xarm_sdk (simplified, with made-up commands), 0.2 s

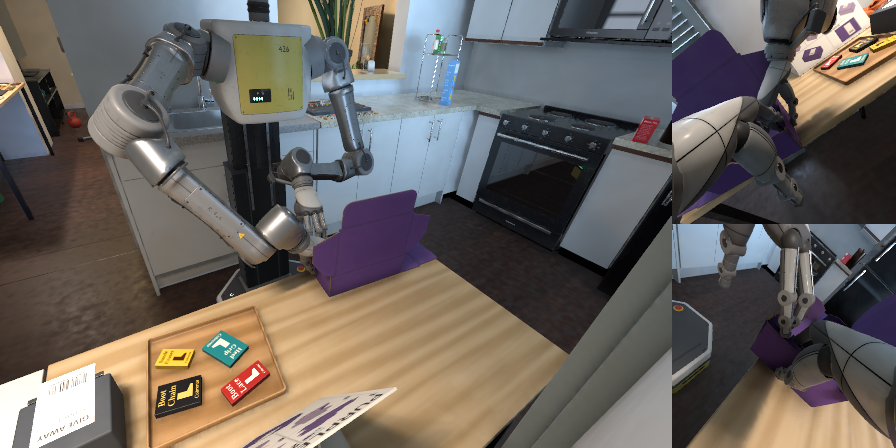R 536 -85 826, -2 1 -100, -12 99 1, 4, tips 19 52 132, 25 74 134, 7 71 135, -11 67 129. L 431 -52 870, 19 -10 -98, -97 10 -20, 104, tips 9 11 133, 26 -119 133, 6 -113 135, -12 -114 131. Base. Camera 1098 -416 1397, -69 49 -53, 55 83 5
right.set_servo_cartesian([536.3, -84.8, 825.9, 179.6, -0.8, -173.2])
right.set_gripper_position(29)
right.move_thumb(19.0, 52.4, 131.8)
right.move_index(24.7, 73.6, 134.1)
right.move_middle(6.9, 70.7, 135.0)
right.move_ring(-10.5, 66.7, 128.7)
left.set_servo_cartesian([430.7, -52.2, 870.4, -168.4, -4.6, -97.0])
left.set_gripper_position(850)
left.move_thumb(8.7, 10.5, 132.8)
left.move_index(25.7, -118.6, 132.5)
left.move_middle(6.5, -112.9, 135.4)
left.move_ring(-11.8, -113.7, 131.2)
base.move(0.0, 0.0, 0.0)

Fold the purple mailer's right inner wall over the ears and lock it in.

right.set_servo_cartesian([536.0, -87.1, 818.7, 179.9, -0.9, -173.0])
right.set_gripper_position(0)
right.move_thumb(12.0, 69.3, 123.9)
right.move_index(23.4, 60.4, 130.9)
right.move_middle(6.8, 66.6, 133.9)
right.move_ring(-10.4, 62.9, 127.6)
left.set_servo_cartesian([431.7, -50.0, 857.1, -172.8, -3.6, -96.3])
left.set_gripper_position(809)
left.move_thumb(9.0, 7.5, 133.3)
left.move_index(24.2, -100.4, 137.6)
left.move_middle(6.4, -111.4, 135.5)
left.move_ring(-11.8, -111.7, 131.2)
base.move(0.1, 0.0, 0.0)
